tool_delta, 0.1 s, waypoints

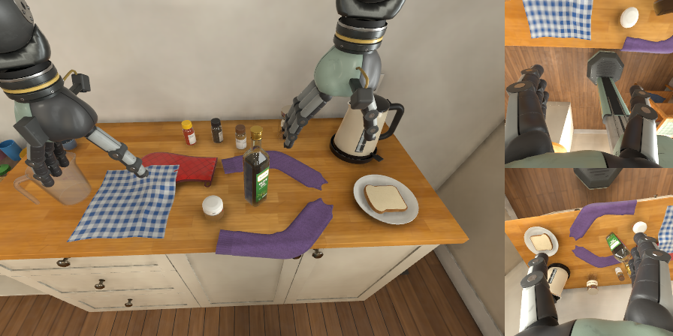R 137 261 331, 0 100 0, -100 0 1, 126, tips 0 -75 145, 23 74 147, 0 74 147, -23 74 147. L -269 293 270, 0 100 0, 100 0 -1, 126, tips 0 76 145, 23 -74 147, 0 -74 147, -23 -74 147. Base. Head 1 47. Camera 1553, 0 73 68, 100 0 0

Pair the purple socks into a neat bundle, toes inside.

R500501500500500500500 L500500500500500500500 B513470512
